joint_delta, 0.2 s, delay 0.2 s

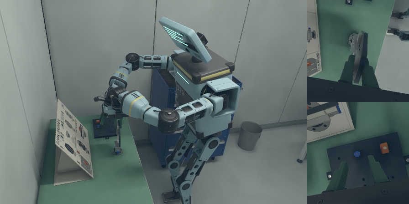R joints 104 23 -114 82 71 -58 72, 596 -138 76, 39 -2 -92, -6 -100 0, 43. L joints 96 21 -78 79 82 -98 -40, 531 99 190, 1 -1 -100, -99 13 -1, 16. Torso joints 496. Camera 734 1199 1008, -30 -81 -51, -95 31 6

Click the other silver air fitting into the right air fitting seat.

R485488502468498511486486 L487505493504491515501484 T499
